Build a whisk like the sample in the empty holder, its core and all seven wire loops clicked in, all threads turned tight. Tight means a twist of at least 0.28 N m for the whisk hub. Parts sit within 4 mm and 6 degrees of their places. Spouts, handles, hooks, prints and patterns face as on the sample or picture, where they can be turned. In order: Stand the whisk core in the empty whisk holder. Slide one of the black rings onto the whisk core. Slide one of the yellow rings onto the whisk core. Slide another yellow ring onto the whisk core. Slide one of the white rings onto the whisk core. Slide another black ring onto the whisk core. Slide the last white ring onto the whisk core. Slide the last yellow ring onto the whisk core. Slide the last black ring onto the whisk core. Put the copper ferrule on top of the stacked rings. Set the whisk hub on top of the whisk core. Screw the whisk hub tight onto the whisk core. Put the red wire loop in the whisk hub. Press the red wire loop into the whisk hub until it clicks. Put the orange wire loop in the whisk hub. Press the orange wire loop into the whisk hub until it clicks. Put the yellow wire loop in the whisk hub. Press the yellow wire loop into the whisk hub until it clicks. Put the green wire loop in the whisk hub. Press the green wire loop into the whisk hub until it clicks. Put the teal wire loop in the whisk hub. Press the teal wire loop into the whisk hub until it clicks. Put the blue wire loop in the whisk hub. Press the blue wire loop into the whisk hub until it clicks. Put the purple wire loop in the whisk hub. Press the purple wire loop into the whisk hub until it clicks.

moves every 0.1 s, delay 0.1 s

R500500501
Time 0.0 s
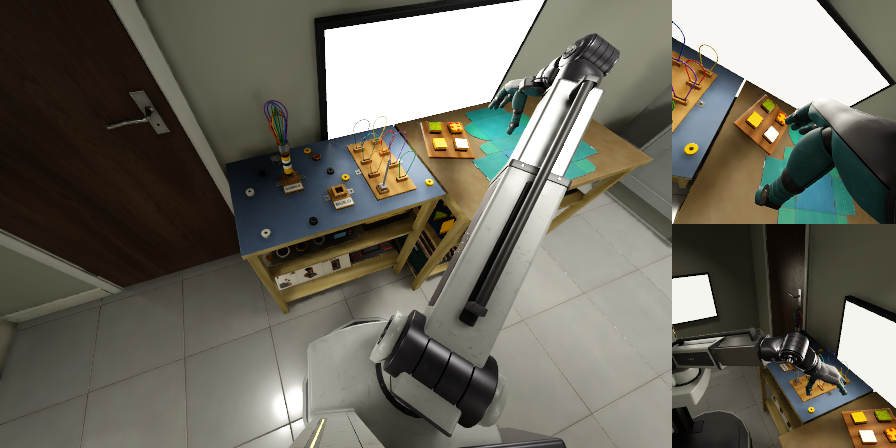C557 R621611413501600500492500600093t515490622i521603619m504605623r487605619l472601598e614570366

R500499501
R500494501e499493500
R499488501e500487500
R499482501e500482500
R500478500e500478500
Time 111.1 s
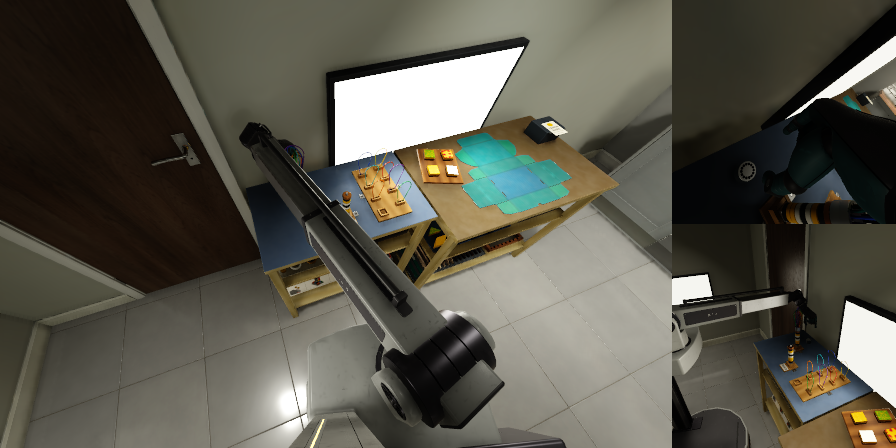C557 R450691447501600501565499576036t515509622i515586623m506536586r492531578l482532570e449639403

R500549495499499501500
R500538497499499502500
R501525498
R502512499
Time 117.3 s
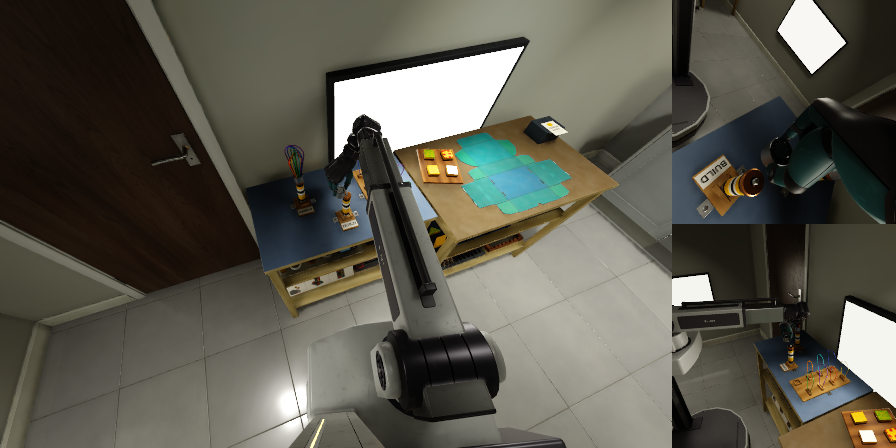C557 R505672403499600501426500432014t515520622i515566623m507532570r492528564l483530556e527622401

R513504511499491498500
hold
hold
hold
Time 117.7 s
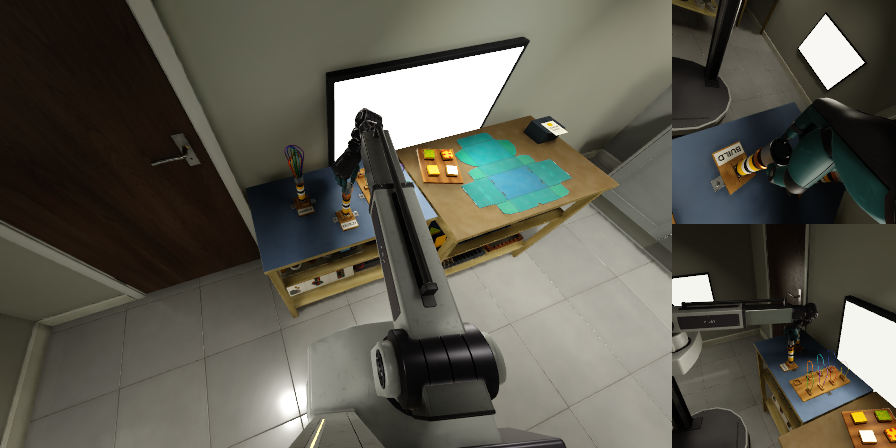C557 R509673407500600500435500424014t515520622i515566623m507532570r492528564l483530556e527623405

R501501500
R501503499
R501504499
R501504500
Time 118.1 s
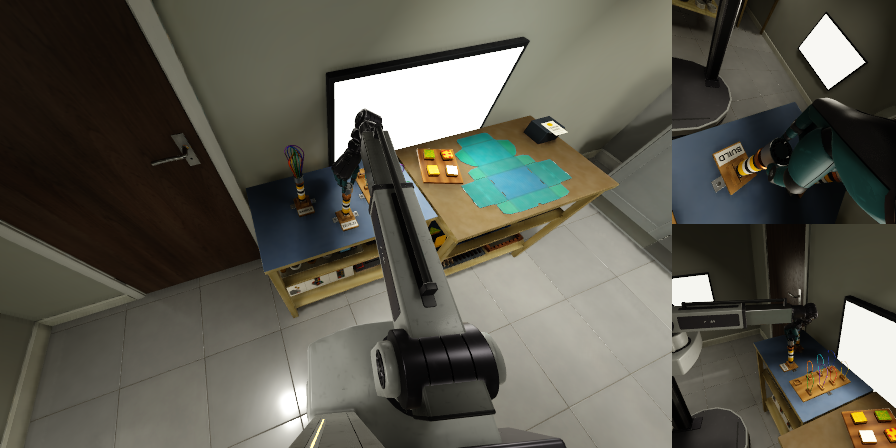C557 R509675406500600500435500424014t515520622i515566623m507532570r492528564l483530556e527624405

R501504501
R501503501
R501503500
R501504500
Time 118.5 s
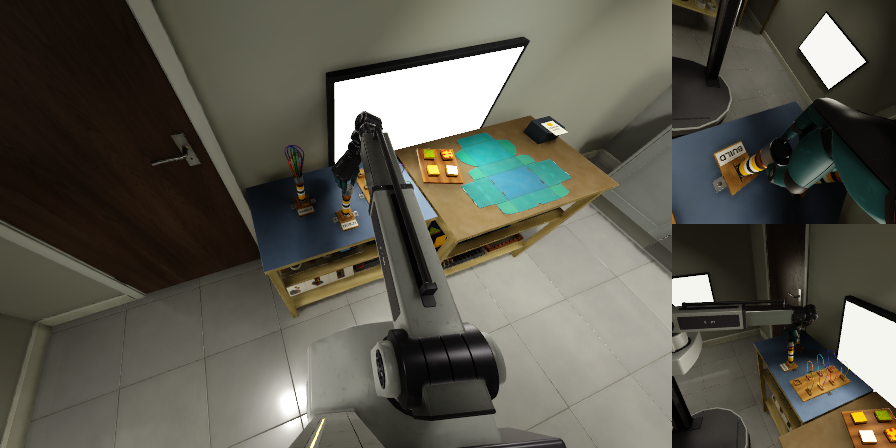C557 R509676406500600500434500424014t515520622i515566623m507532570r492528564l483530556e528625405

R501504500
R501499501
hold
hold
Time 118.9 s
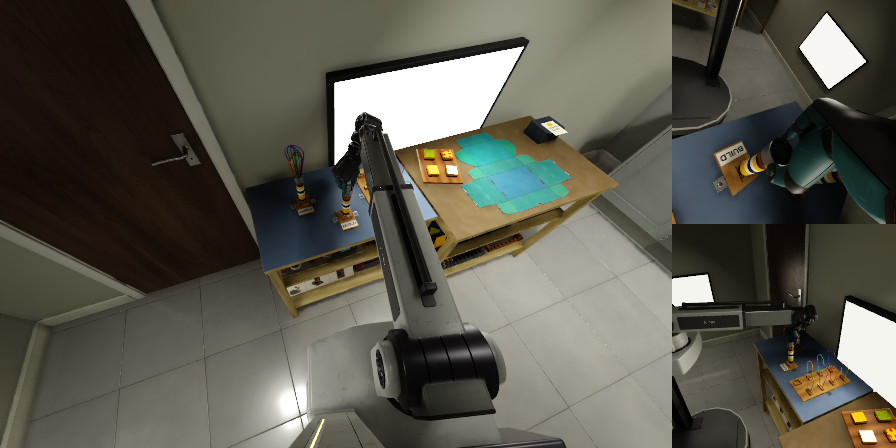C557 R509676406500600500434500424014t515520622i515566623m507532570r492528564l483530556e528625405

hold
R500500500
hold
R501500500500504501500
R500502501500515501500
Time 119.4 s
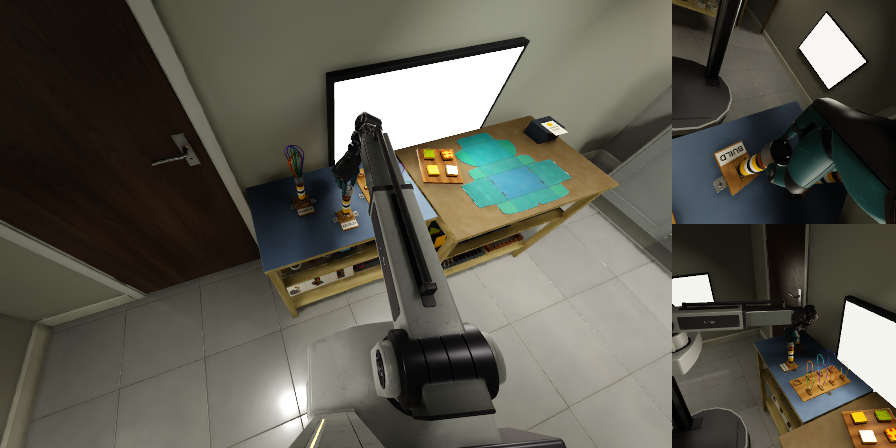C557 R509676406500600500434500425014t515520622i515566623m507532570r492528564l483530556e528625405

R500503501500528500500
R500502502500542500500
R499502503499552500500
R500502503499555500500
